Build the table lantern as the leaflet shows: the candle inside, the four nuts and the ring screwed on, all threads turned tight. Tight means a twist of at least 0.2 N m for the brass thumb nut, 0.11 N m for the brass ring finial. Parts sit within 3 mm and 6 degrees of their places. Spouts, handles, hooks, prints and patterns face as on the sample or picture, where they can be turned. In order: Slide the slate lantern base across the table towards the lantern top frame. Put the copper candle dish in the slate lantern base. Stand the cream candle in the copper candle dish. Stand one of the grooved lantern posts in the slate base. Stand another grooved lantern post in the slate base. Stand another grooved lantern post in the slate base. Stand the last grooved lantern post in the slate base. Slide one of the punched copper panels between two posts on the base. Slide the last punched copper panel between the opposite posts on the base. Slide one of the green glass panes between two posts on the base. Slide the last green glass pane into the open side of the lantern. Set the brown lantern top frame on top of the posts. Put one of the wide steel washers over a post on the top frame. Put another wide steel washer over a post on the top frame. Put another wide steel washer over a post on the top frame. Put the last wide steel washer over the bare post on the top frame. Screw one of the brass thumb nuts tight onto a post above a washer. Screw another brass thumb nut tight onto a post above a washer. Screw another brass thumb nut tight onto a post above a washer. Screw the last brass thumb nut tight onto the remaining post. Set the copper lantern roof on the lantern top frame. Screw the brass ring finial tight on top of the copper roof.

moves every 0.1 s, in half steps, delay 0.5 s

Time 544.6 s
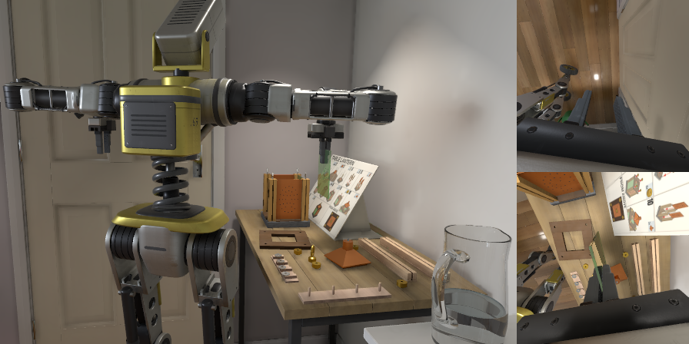C508 R556535558500600500599500516003e579493494 L357536593500600500513500599039e324488530

R439474583502502499500e457470588
R439478583e449468583
R439480583e443466578
R441480582e439470571
R445484577e436478566
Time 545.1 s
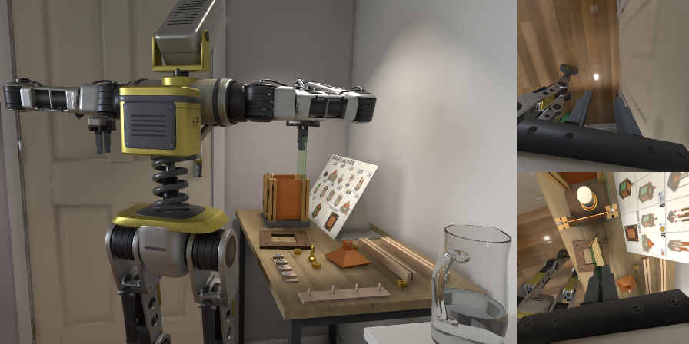C508 R541527578500600499599500515003e574491517 L357536593500600500513500599039e324488530

R453494567
R467512548
R480528528501502502500
R492532510
R499526503
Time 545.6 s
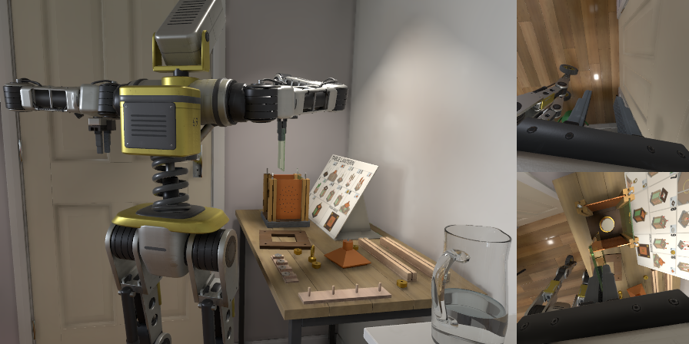C508 R522521603500600499599500514003e555481544 L357536593500600500513500599039e324488530

R502516499
hold
hold
hold
hold
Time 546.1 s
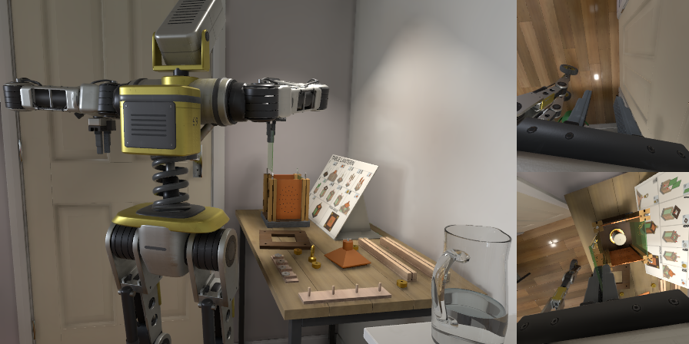C508 R515525612500600500599500513003e549484549 L357536593500600500513500599039e324488530

R500506500
R500514500
R500518500
R500516500
R500514500
R500510500
R500506500
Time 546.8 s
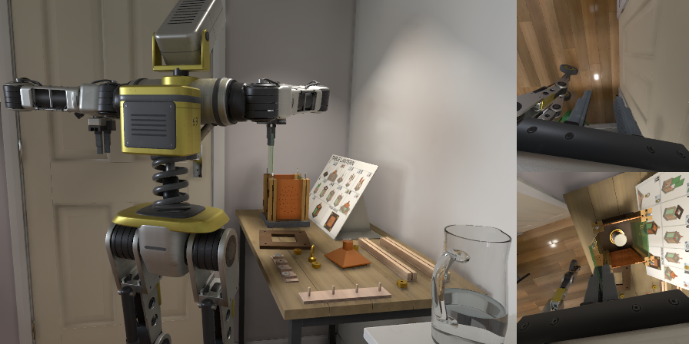C508 R516527612500600500599500513003e549484549 L357536593500600500513500599039e324488530

hold
hold
hold
hold
R500508500
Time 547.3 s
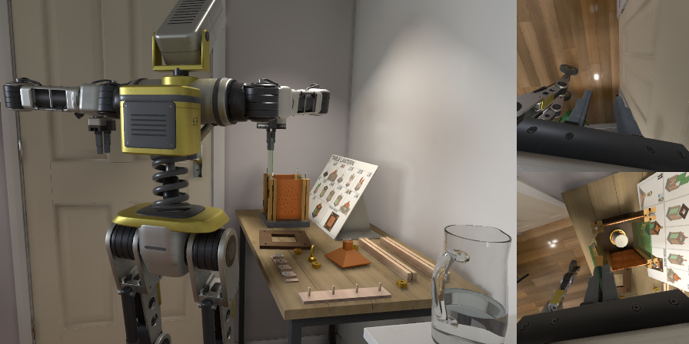C508 R516532612500600500599500513003e549486549 L357536593500600500513500599039e324488530

R500520500
R502540499
R502556499
R500566500
R500568500
R500566500
R500566500
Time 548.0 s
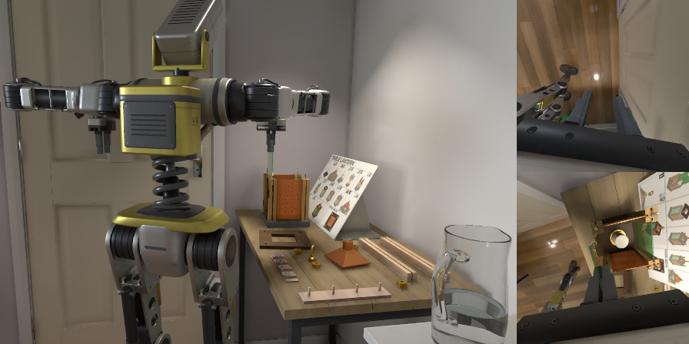C508 R516534612500600500599500513003e550488549 L357536593500600500513500599039e324488530

R499566498
R500564500
R500554500
R500542500
R500528500
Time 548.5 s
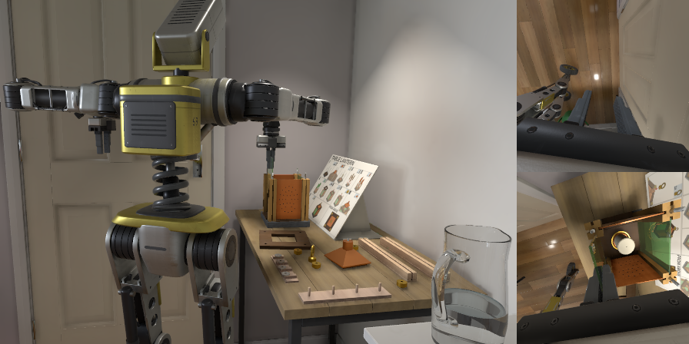C508 R516554612500600500599500513003e550498549 L357536593500600500513500599039e324488530

R499516498
R500506500
hold
hold
R500500500500500500513
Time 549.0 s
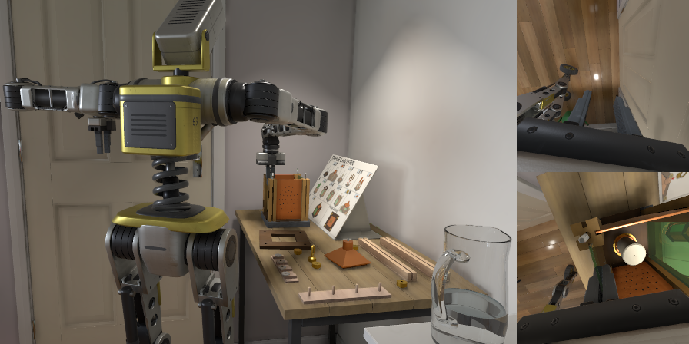C508 R516568612500600500599500513003e548503548 L357536593500600500513500599039e324488530

hold
hold
hold
hold
hold
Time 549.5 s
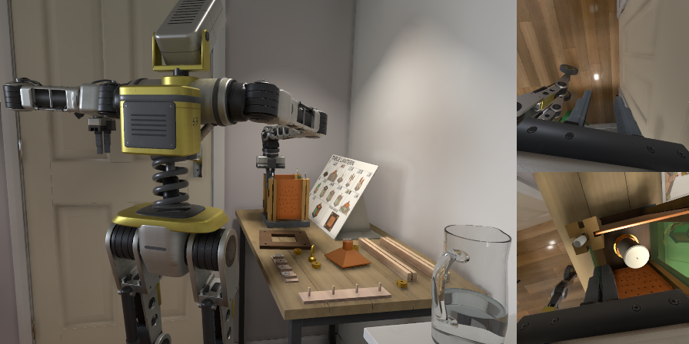C508 R516571612500600500599500513003e548505548 L357536593500600500513500599039e324488530

R500490500 L501496494
R500478500 L503492486
R500456500 L506486472
R499440498 L506482465
R500434500 L505484471
R500436500 L504490481
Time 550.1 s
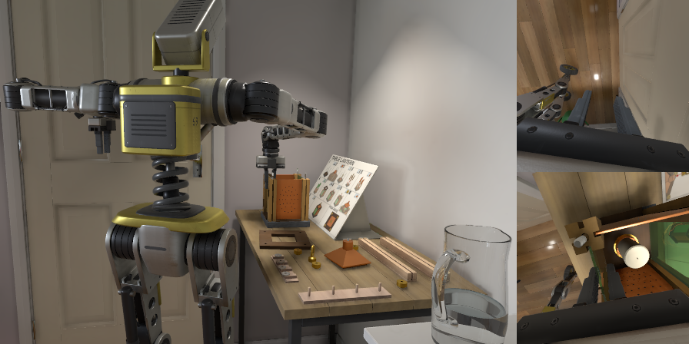C508 R516570612500600500599500513016e548505548 L357536593500600500513500599039e324488530

R500452500 L502496492
R500472500
R500488500
hold
hold
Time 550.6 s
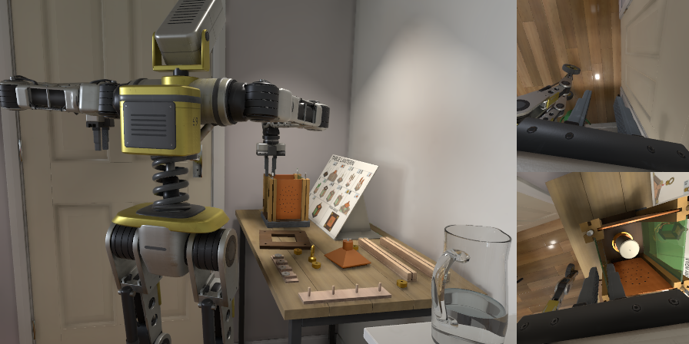C508 R516554612500600500599500513016e550497548 L359532586500600501513499599039e323487523

hold
B500500496
B499500489
B499500480
B498500473
R502498499 L503498501 B498500465
R502498499 B498500458
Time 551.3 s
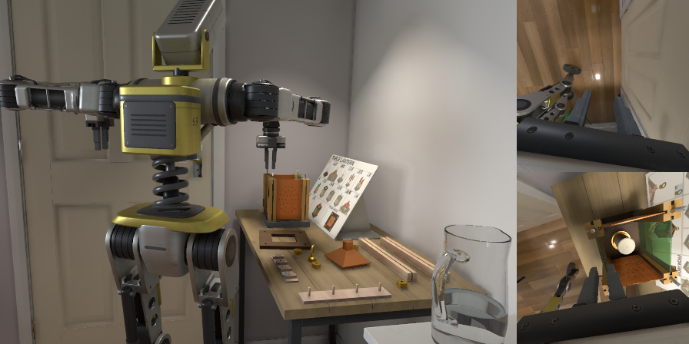C508 R516550612500600500599500513016e550495548 L359532586500600500513500599039e323487524

B497500451
B497500446
B496500440
R502500499 L501500502 B496500435
B496501430
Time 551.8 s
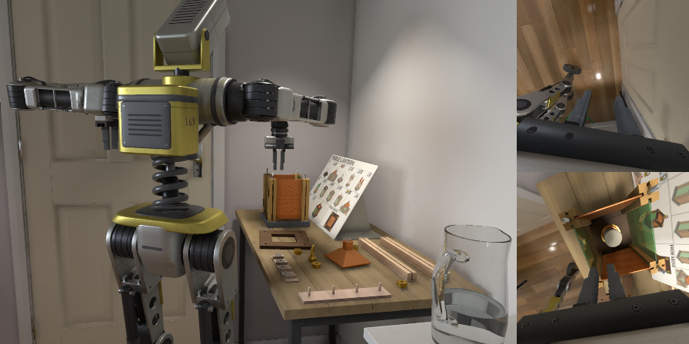C508 R525550605500600500600500505016e554495539 L367532592500600500521500598039e326487533

B496501426
L500500500 B495500423
B495500422
B495500420
B496500419
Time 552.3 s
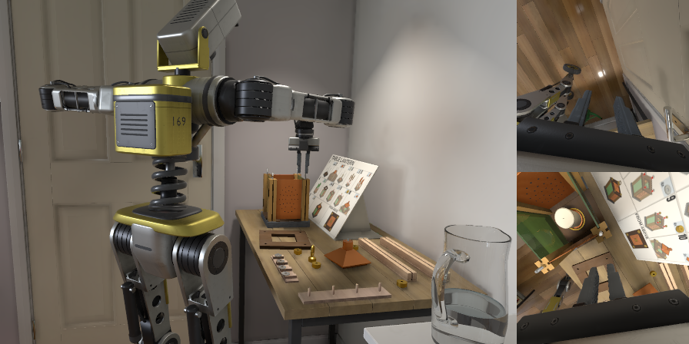C508 R548550584500600500599500483016e562495512 L390532606500600500542500591039e338487557

B496501419
B495501421
B495500422
B496500424
B496500428
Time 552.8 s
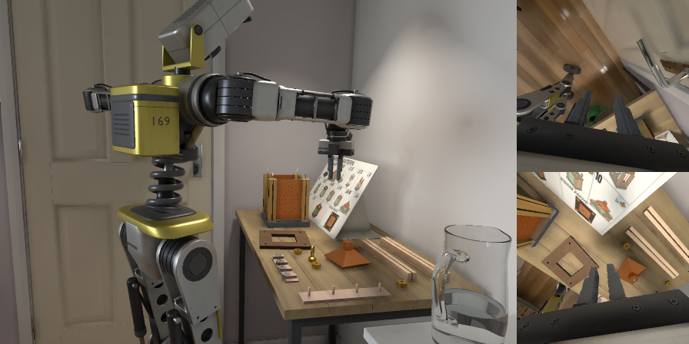C508 R571550543500600500587500452016e560495468 L430532616500600500569500572039e367487590

B496500432
B496500437
B496501442
B497501448
R499500503 B498500454
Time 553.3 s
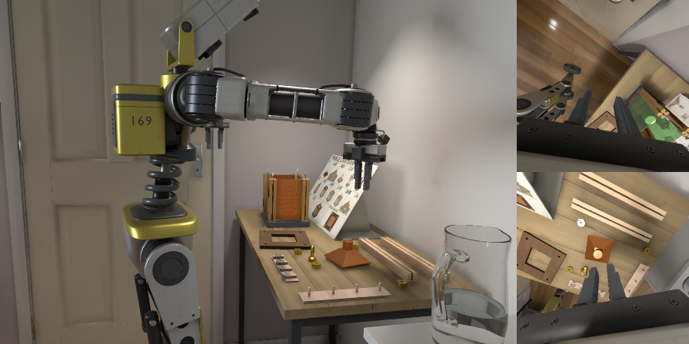C508 R580550505500600500571501430016e550495439 L463532614500600500586500550039e392487605

B498500461
B498500468
L498500501 B498500475
L497500502 B499500483
R501502502 L497502502 B500500492
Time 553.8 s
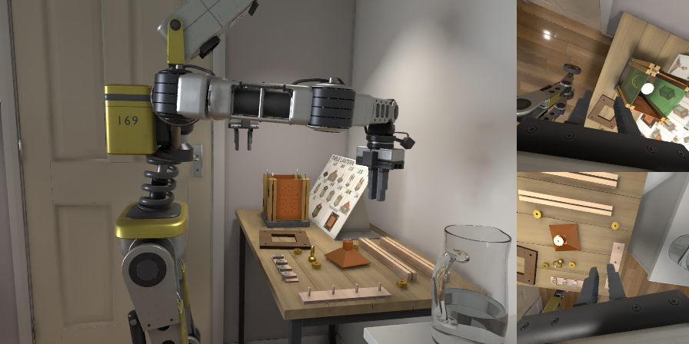C508 R578550472500600501552501415016e534495415 L491532605500600500596500529039e420487613

hold
hold
L500500500
hold
R500500500
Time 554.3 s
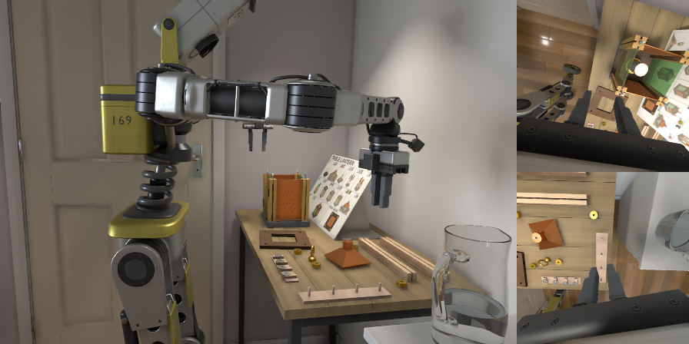C508 R575550456500600501542501409016e524495405 L503532598500600500598500517039e433487614

hold
hold
L501506494
L503516486500502500504
L504534473
L506552462500504500504
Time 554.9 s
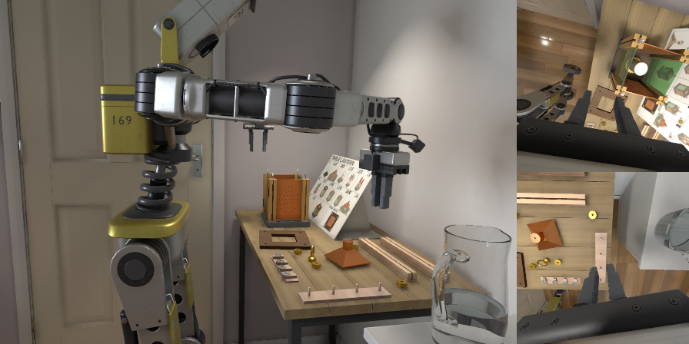C508 R575551456500600500542500409016e524495405 L503532598500600500599500517039e433487614

L510568453500506500500
L511576447500506500504
L511578443500506500500
L511580443500506500503
L511580443499506498500
L509578444499506498504
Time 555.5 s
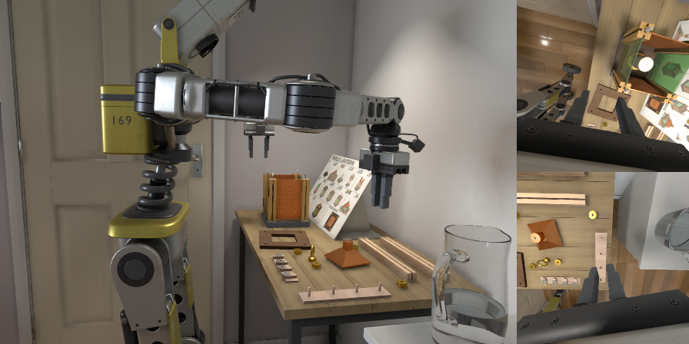C508 R575551456500600500542500409016e524495405 L504539593500600500599500515046e435487615

L509578444500506500500
L512580445500506500503
L512580445500506500500
L510576446500506500503e569542481
L509568451500504500500
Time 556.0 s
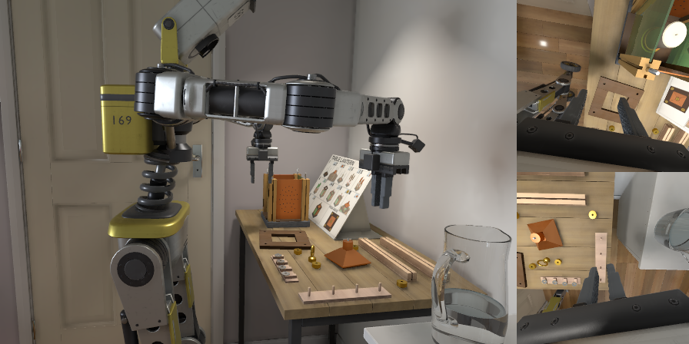C508 R575551456500600500542500409016e524495405 L507562577500600500600500509053e449490616

L509558458499504498500
L505542471
L503522483500502500500
L502510492
hold
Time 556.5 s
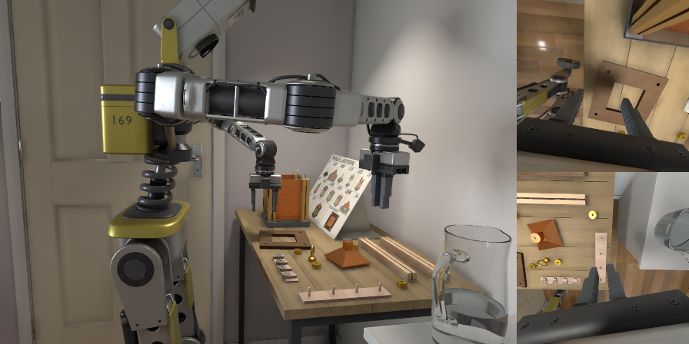C508 R575550456500600500542500409016e524495405 L511586560500600500600500503063e471504612

hold
hold
hold
hold
L501502502
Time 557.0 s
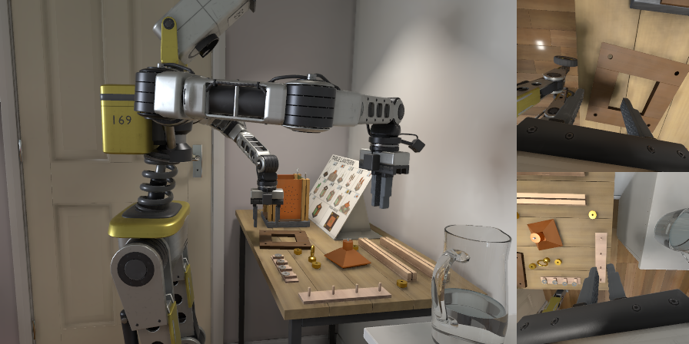C508 R575551456500600500542500409016e524495405 L512594554500600500600500501063e476508609

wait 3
L498510501
L498522501
L500538500500502500500
L500546500
L498540501
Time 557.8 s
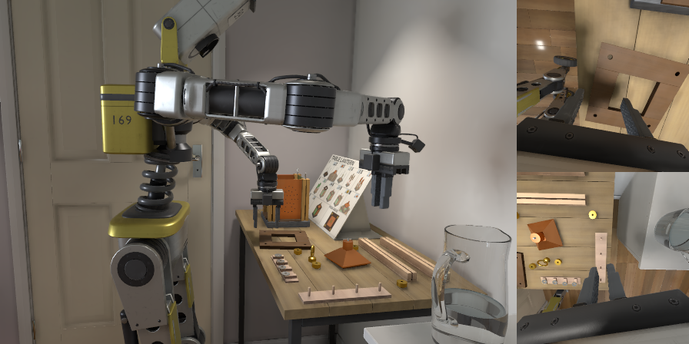C508 R575551456500600500542500409016e524495405 L512594555500600500600500501063e476508609

L500526500
L500512500
hold
hold
L500500500500500500468
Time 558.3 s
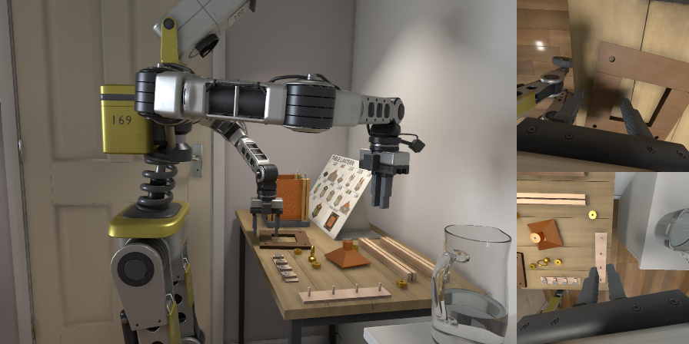C508 R575551456500600500542500409016e524495405 L511603555500600500600500500063e477512608

hold
hold
hold
hold
hold
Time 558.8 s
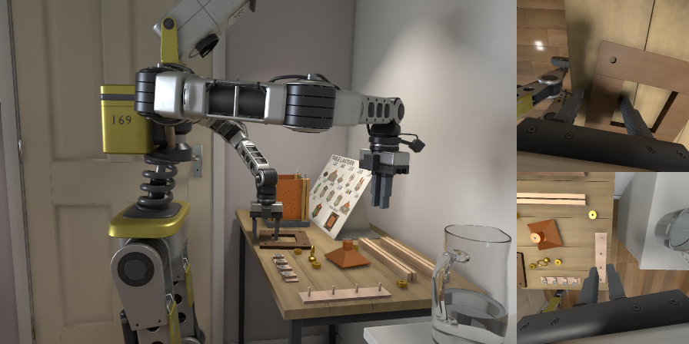C508 R575551456500600500542500409016e524495405 L511605555500600500600500500046e478514607

L500488500
L500472500
L502446503
L503422512500498500500
L503406522500496500500
L504400528500496500500
L506398532500496500500
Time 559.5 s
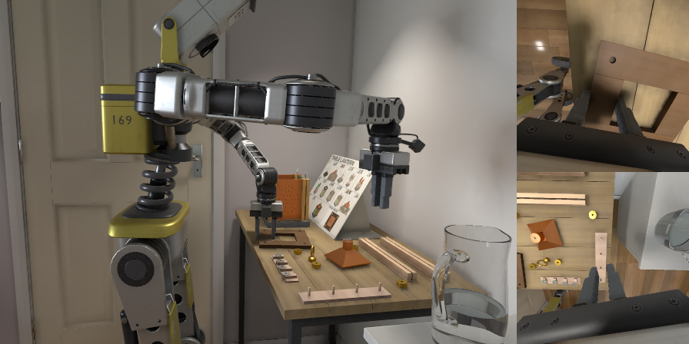C508 R575551456500600500542500409016e524495405 L511603555500600500600500500043e477512608

L505396533500494500500
L505396533502494499500
L505400533502494499500
L505408533500496500500
L505418533500496500500
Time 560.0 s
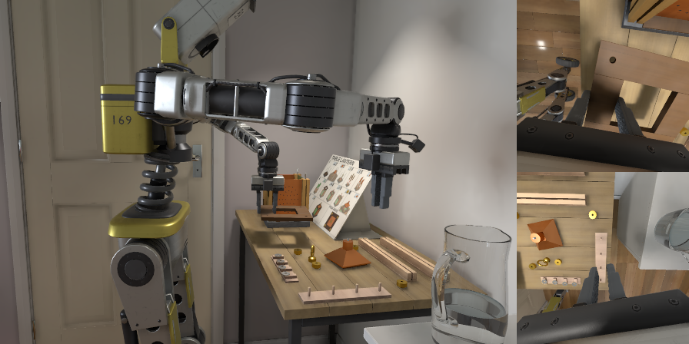C508 R575551456500600500542500409016e524495405 L512577561500600500600500503043e468500614

L508444542500496500500
L511472557500496500500
L513490578500496500500
L513498594500496500500
L512500592501494497500
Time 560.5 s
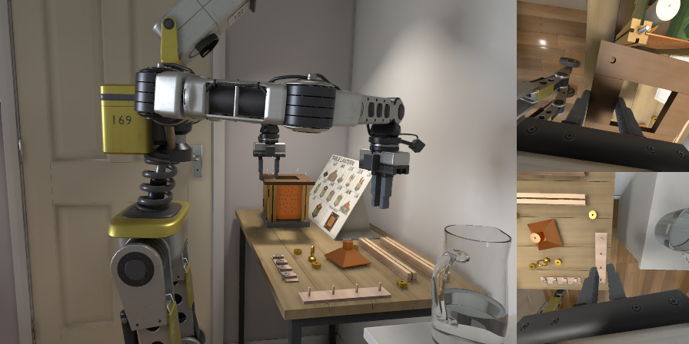C508 R575551456500600500542500409016e524495405 L513550570500600500600500508043e458492616

L513500578
L509504554502498499500
L504506528
L502504511
hold
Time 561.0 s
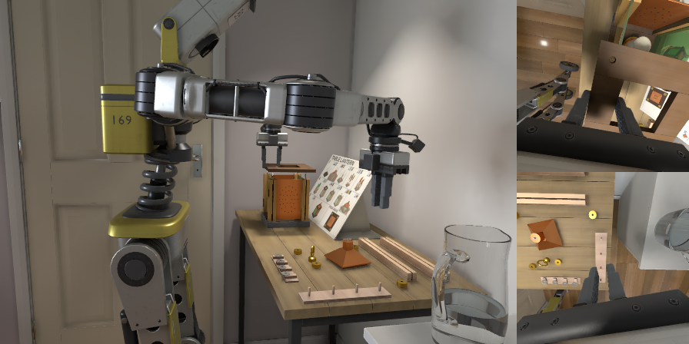C508 R575551456500600500542500409016e524495405 L516547589499600499599501512043e450490616

hold
L500498500
hold
R500496500 L499498506
L499498513
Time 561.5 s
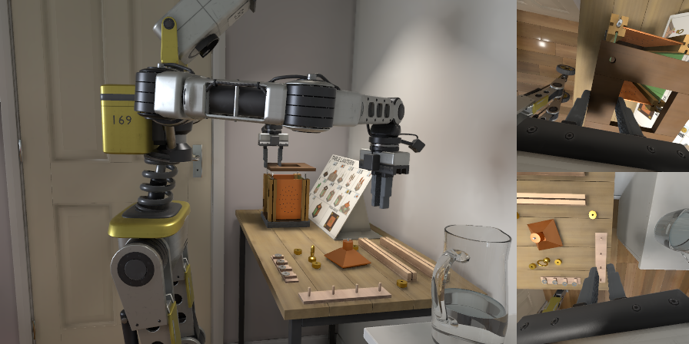C508 R575551456500600500542500409016e524495405 L518548600500600500599500513043e448489616

L497500528
L495502544
L495504547
L495504539
L497506528
L497510514
L498514504
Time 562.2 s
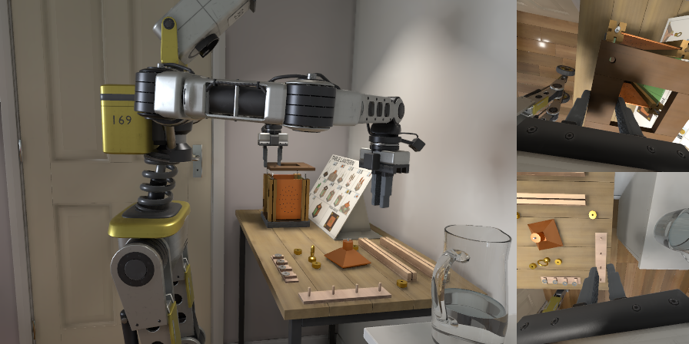C508 R575550456500600500542500409016e524495405 L517548604500600500599500513043e446488616

L500514500
L502518499
L500524500
L500526500
L500522500
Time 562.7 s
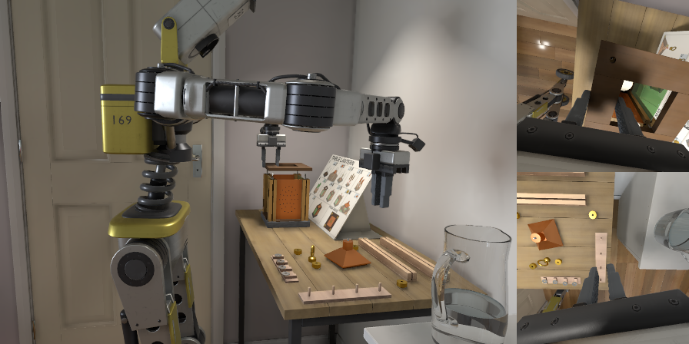C508 R575550456500600500542500409016e524495405 L516549612500600500599500513043e444488616

L500516500
hold
hold
hold
L500500500500500500512
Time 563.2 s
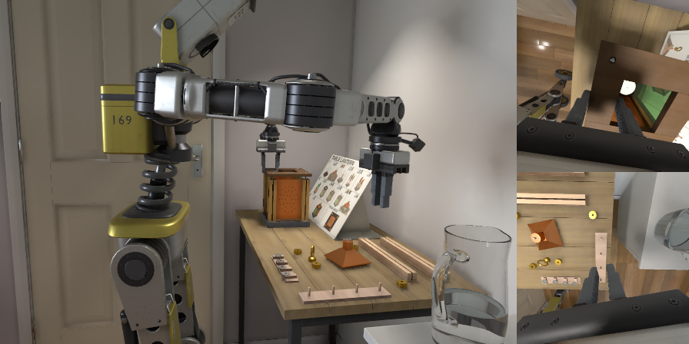C508 R575550456500600500542500409016e524495405 L516555612500600500599500513043e445488616

hold
hold
hold
hold
hold
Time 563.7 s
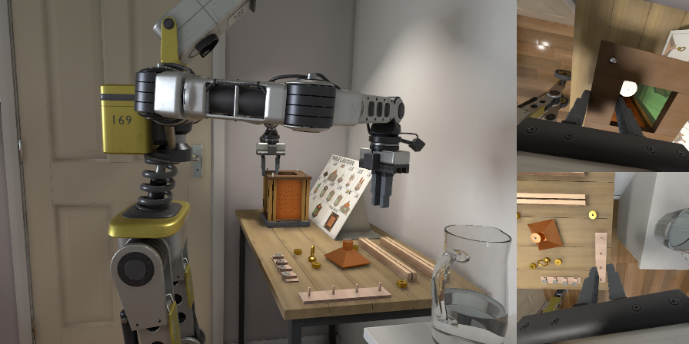C508 R575550456500600500542500409016e524495405 L516558612500600500599500513055e445488616

hold
hold
hold
L500502500
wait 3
L502486499
L501474497
L500462481500506500500
L501456461500514500497
L502466437500524500500
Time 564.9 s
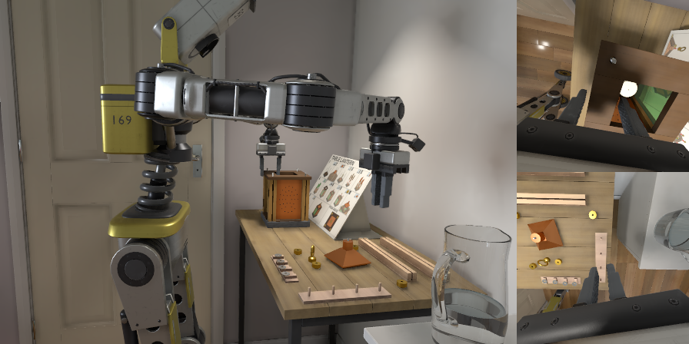C508 R575550456500600500542500409016e524495405 L516558612500600500599500513055e445488616

L503480417500534500500
L504496407500536500500
L504510404498536501496
L503528410498538501500
L504542414500538500500
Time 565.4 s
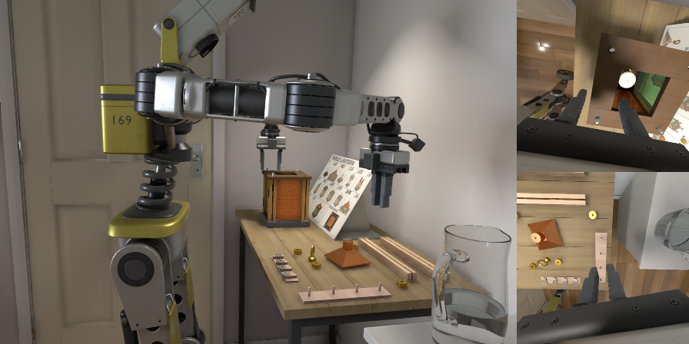C508 R575550456500600500542500409016e524495405 L516549606500600500600500506052e445488616

L503548417500536500500
L503552417500536500496
L503552417500538500500e563530487
L501552418498538501500e566530481
L504550418499536498500
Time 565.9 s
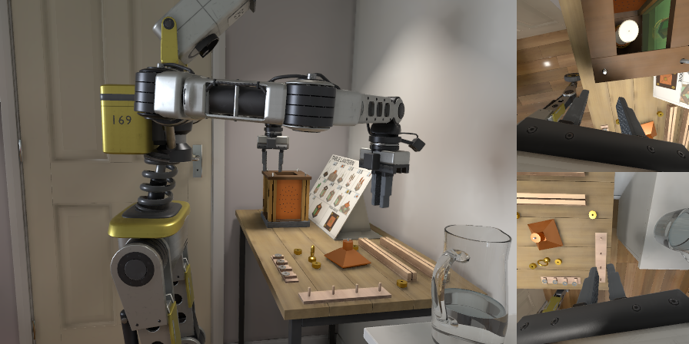C508 R575550456500600500542500409016e524495405 L517551583500600500597500474048e453491616

L504552418499536498496
L502552420500536500500
L502552420500536500500
L503552417500538500500
L503552417498538501496
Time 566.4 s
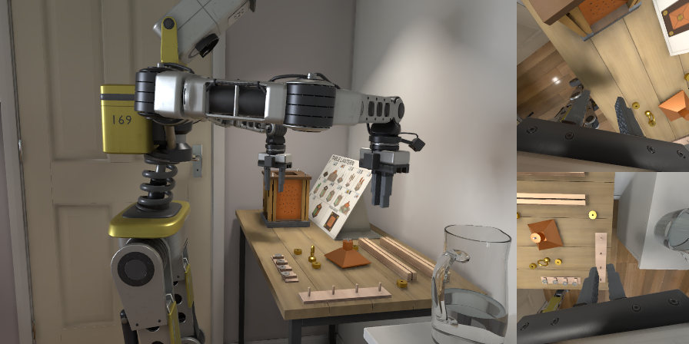C508 R575550456500600500542500409016e524495405 L518565560500600500581501441044e471499613

L502550420500536500500e556538440
L502550420499536498500
L503548424499534498500
L501544432500530500500
L503530450500522500500
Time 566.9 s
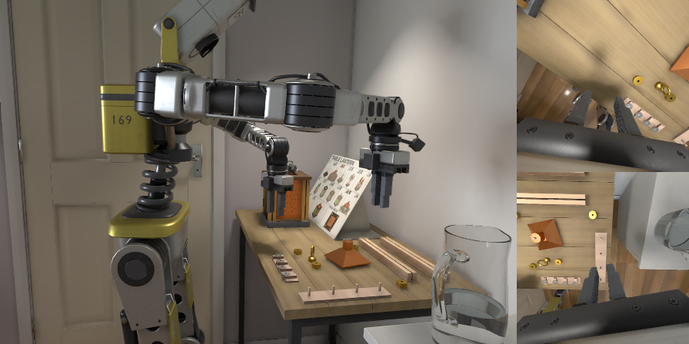C508 R575550456500600500542500409016e524495405 L519579537500600501555500417040e489513601

L502518470498514501497
L500508486
hold
L500500500499500498500
hold
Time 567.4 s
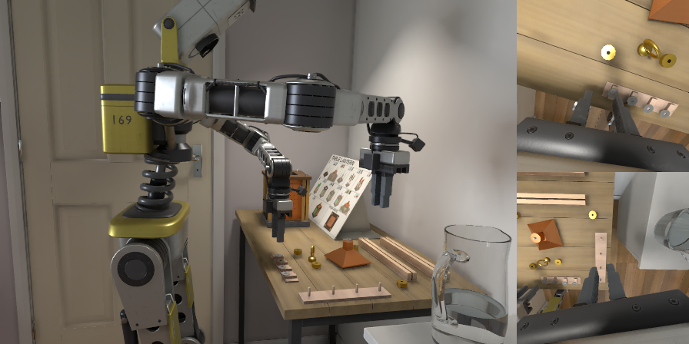C508 R575550456500600500542500409016e524495405 L520593515500600501525501403036e502524584

hold
hold
L500506500
L500514500
L500524500
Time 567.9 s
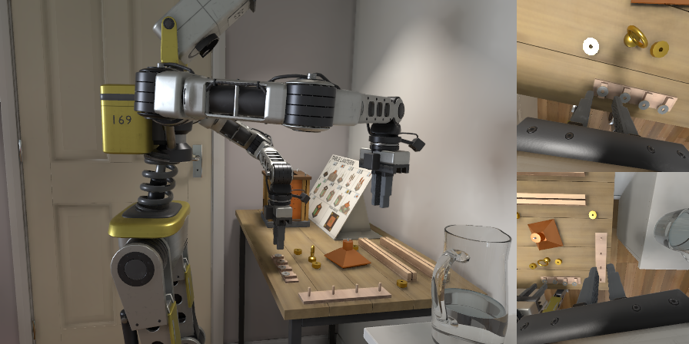C508 R575550456500600500542500409016e524495405 L520596511500600500519500402033e504525580

L500532500
L500528500
L500518500
hold
L500502500
hold
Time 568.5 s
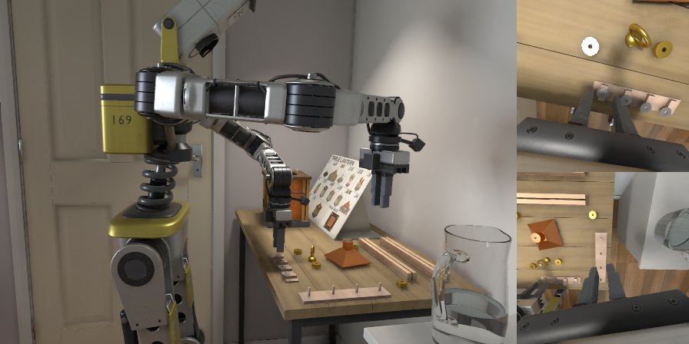C508 R575550456500600500542500409016e524495405 L520600511500600500519500402033e503528579

hold
L500500500500500500483
hold
hold
hold
hold
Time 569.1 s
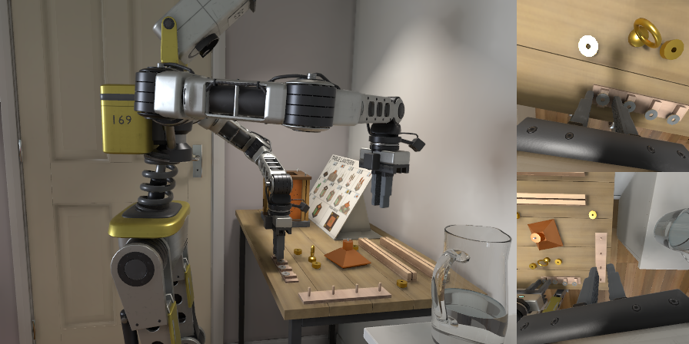C508 R575550456500600500542500409016e524495405 L520603511500600500519500402033e503529579

hold
L500488500
L499472503
L503456515
L508442531501498502500e502462532
L513440556501496502500
L517444577500496500500
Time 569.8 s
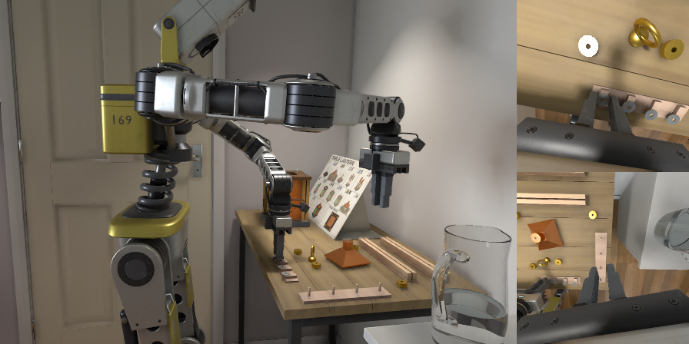C508 R575550456500600500542500409016e524495405 L520602511500600500519500402021e503528579

L519446588500496500500
L520446590500496500500
L517446589500496500500
L517446589501494502500
L520444590
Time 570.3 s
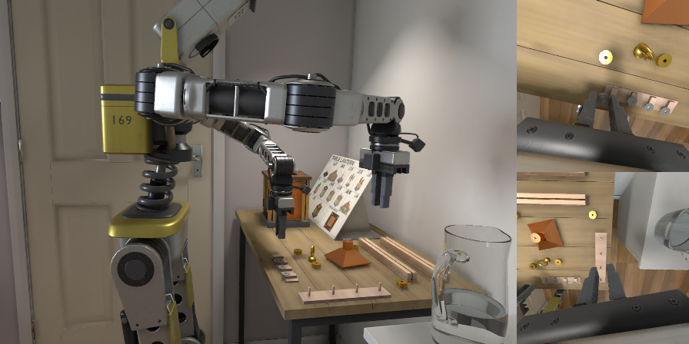C508 R575550456500600500542500409016e524495405 L523587523500600500521500402021e500518590

L521446591502496499500
L520446590502494499500
L519446588500494500500
L520446590500496500500
L520446590501496502500
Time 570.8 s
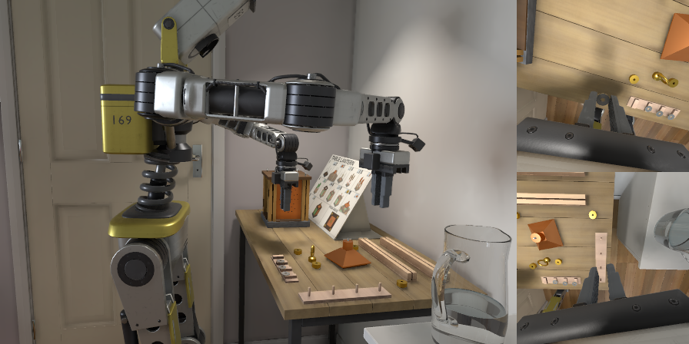C508 R575550456500600500542500409016e524495405 L528572548500600500525500403021e486505606

L520450592501494502500
L521456594500494500500
L521466598
L522476600502496499500
L522484603502494499500
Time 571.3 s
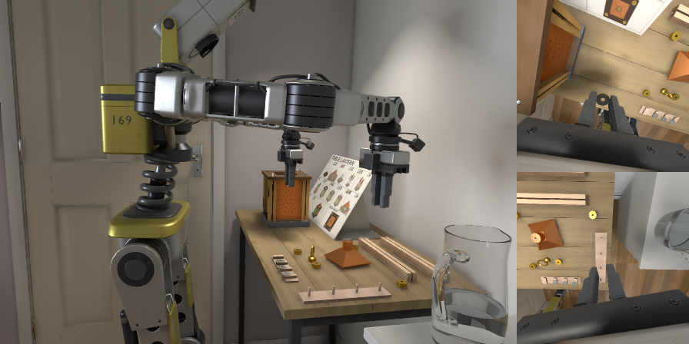C508 R575550456500600500542500409016e524495405 L533558571500600500529500404021e475498612

L523486605502494499500e504490499
L524488603
L523488602502496499500
L520490592501496502500
L519492581501496502500
